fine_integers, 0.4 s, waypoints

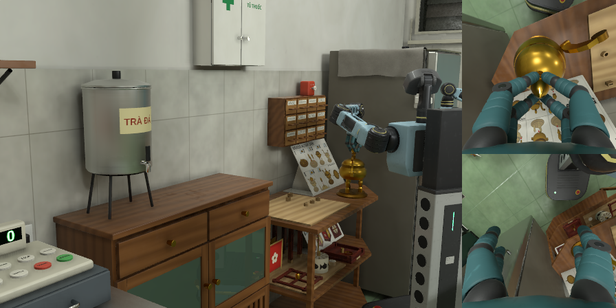R 218 -301 371, 0 0 -100, 0 100 0, 112, tips 19 -66 131, 19 66 131, -19 66 131, -19 -66 131. L 531 21 257, 0 -1 -100, -21 98 -1, 2, tips 19 11 130, 19 -7 131, -19 -6 130, -19 8 131. Base. Camera -1698 1624 676, 92 -36 -17, -37 -93 0
21822,-30066,37071,13,-31395,-30,11170,1857,-6591,13113,1857,6576,13119,-1857,6578,13118,-1857,-6578,13118,53087,2103,25660,3302,-31220,86,169,1903,1081,12997,1857,-708,13107,-1857,-578,13028,-1857,791,13067,0,0,0

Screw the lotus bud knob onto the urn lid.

21820,-29995,37092,12,-31406,-14,11170,1857,-6583,13117,1857,6567,13123,-1857,6567,13123,-1857,-6567,13123,53080,2123,25370,2011,-31312,67,0,1863,284,12666,1857,757,12391,-1857,687,12408,-1857,-656,12360,0,2,1
